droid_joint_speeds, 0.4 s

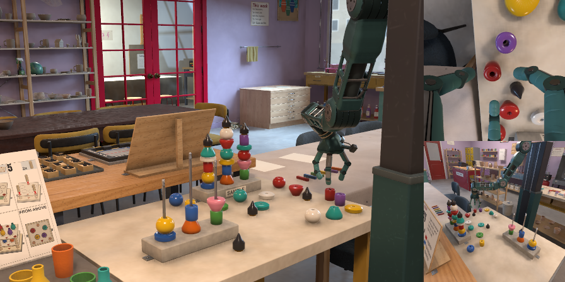R joints 19 22 67 -40 -87 -92, 459 -206 83, 0 0 -100, 27 96 0, 67, tips 0 -42 152, 36 21 152, -36 21 153. Torso joints 803. Base. Camera -886 930 549, 88 -44 -19, -45 -89 -1

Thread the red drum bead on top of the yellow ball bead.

[0.02, 0.07, -0.20, 0.01, 0.06, 0.12, 0.55, 0.000, 0.000, 0.000, 0.000, 0.000, 0.000, 0.000, 0.000, 0.000, 0.000, 0.000, 0.000, 0.000]
